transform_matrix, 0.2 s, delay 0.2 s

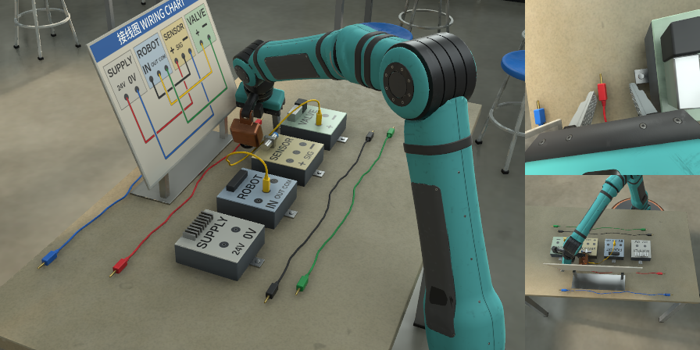R 715 -485 18, 12 -41 -90, -99 -14 -7, 59. Camera 40 865 835, 38 -75 -54, -89 -45 1
matrix: 0.096 -0.988 0.123 0.715 -0.901 -0.138 -0.412 -0.485 0.424 -0.071 -0.903 0.018; gripper: 0.059

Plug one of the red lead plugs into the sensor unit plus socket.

matrix: 0.096 -0.988 0.123 0.716 -0.901 -0.139 -0.411 -0.485 0.423 -0.071 -0.903 0.018; gripper: 0.023
